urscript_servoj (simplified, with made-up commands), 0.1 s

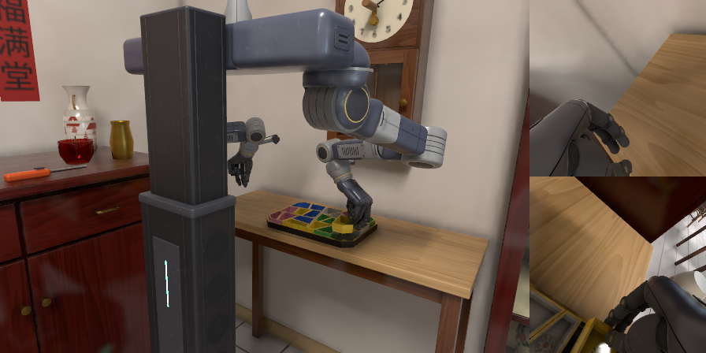R joints 17 70 -99 85 61 -110 160, 434 -118 72, -2 10 -99, 0 -100 -10, 0, tips 15 39 125, 24 52 126, 7 53 125, -10 43 56, -22 42 51. L joints 64 63 -95 112 28 -110 109, 421 331 131, 0 0 -100, -34 -94 0, 13, tips 14 -33 125, 24 -61 126, 6 -61 125, -10 -40 66, -21 -39 60. Torso joints 598. Base. Camera -550 -532 452, 77 60 -22, 62 -79 1
right: servoj([0.3034, 1.2144, -1.7266, 1.4869, 1.0634, -1.9189, 2.7949])
right: rq_move(255)
right: set_thumb([0.015, 0.039, 0.125])
right: set_index([0.024, 0.052, 0.126])
right: set_middle([0.007, 0.053, 0.125])
right: set_ring([-0.010, 0.043, 0.056])
right: set_little([-0.022, 0.042, 0.051])
left: servoj([1.1251, 1.0964, -1.6668, 1.9524, 0.4903, -1.9267, 1.9104])
left: rq_move(221)
left: set_thumb([0.014, -0.033, 0.125])
left: set_index([0.024, -0.061, 0.126])
left: set_middle([0.006, -0.061, 0.125])
left: set_ring([-0.010, -0.040, 0.066])
left: set_little([-0.021, -0.039, 0.060])
set_torso([0.598])
set_base([0.000, 0.000, 0.0000])

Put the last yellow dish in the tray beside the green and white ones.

right: servoj([0.2874, 1.1943, -1.7191, 1.4198, 1.0794, -1.9181, 2.7775])
right: set_thumb([0.018, 0.056, 0.119])
right: set_index([0.022, 0.044, 0.123])
right: set_middle([0.006, 0.047, 0.123])
right: set_ring([-0.010, 0.042, 0.056])
right: set_little([-0.021, 0.041, 0.052])
left: servoj([1.1226, 1.0953, -1.6669, 1.9492, 0.4891, -1.9256, 1.9108])
left: set_thumb([0.015, -0.033, 0.125])
left: set_index([0.024, -0.061, 0.125])
left: set_ring([-0.010, -0.040, 0.065])
set_base([0.000, 0.000, 0.0002])
